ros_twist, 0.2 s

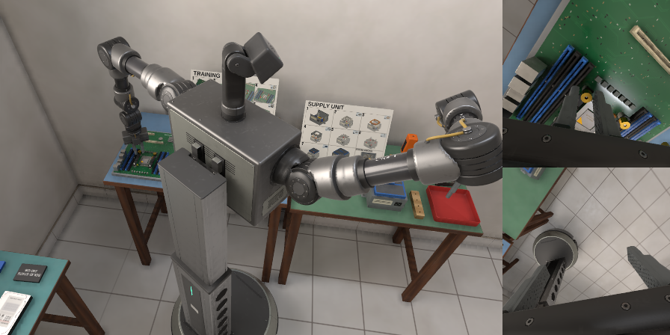R 400 -490 1321, 0 0 -100, 0 -100 0, 110. L 85 655 896, 0 0 -100, 88 -48 0, 21. Base. Camera -523 -547 2129, 53 44 -73, 67 -74 4

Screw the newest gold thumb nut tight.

right_twist: {linear: {x: 0.000, y: 0.000, z: 0.000}, angular: {x: 0.00, y: 0.00, z: 0.00}}
right_gripper: {position: 0.110}
left_twist: {linear: {x: 0.000, y: 0.000, z: 0.000}, angular: {x: 0.01, y: -0.01, z: 2.22}}
left_gripper: {position: 0.021}
cmd_vel: {linear: {x: 0.000, y: 0.000}, angular: {z: 0.00}}
